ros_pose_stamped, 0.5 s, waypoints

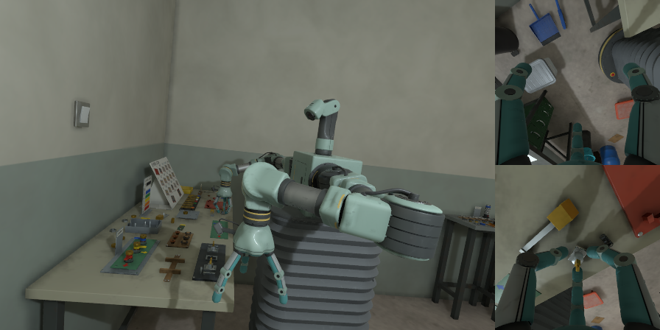R 370 -607 21, 0 0 -100, -93 -37 0, 34, tips 0 -25 146, 22 12 146, -22 12 146. L 301 421 151, 0 0 -100, 7 -100 0, 142, tips 0 82 147, 71 -41 147, -71 -41 147. Base. Camera 380 1004 488, -8 -99 -11, -99 7 11
right_pose: {position: {x: 0.3698, y: -0.6074, z: 0.0214}, orientation: {x: 0.828, y: -0.561, z: -0.001, w: 0.002}}
right_gripper: {position: 0.0340}
right_thumb: {thumb_x: 0.0000, thumb_y: -0.0249, thumb_z: 0.1462}
right_index: {index_x: 0.0218, index_y: 0.0124, index_z: 0.1465}
right_middle: {middle_x: -0.0218, middle_y: 0.0124, middle_z: 0.1464}
left_pose: {position: {x: 0.3013, y: 0.4214, z: 0.1508}, orientation: {x: 0.999, y: 0.036, z: 0.001, w: 0.001}}
left_gripper: {position: 0.1421}
left_thumb: {thumb_x: 0.0000, thumb_y: 0.0820, thumb_z: 0.1466}
left_index: {index_x: 0.0711, index_y: -0.0411, index_z: 0.1465}
left_middle: {middle_x: -0.0711, middle_y: -0.0410, middle_z: 0.1465}
base: {forward: 0.0000, left: 0.0000, turn_left: 0.000}

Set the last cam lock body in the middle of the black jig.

right_pose: {position: {x: 0.3698, y: -0.6061, z: 0.0219}, orientation: {x: 0.828, y: -0.561, z: -0.001, w: 0.002}}
right_gripper: {position: 0.0240}
right_thumb: {thumb_x: 0.0000, thumb_y: -0.0198, thumb_z: 0.1462}
right_index: {index_x: 0.0166, index_y: 0.0097, index_z: 0.1465}
right_middle: {middle_x: -0.0165, middle_y: 0.0096, middle_z: 0.1464}
left_pose: {position: {x: 0.3012, y: 0.4213, z: 0.1509}, orientation: {x: 0.999, y: 0.036, z: 0.001, w: 0.002}}
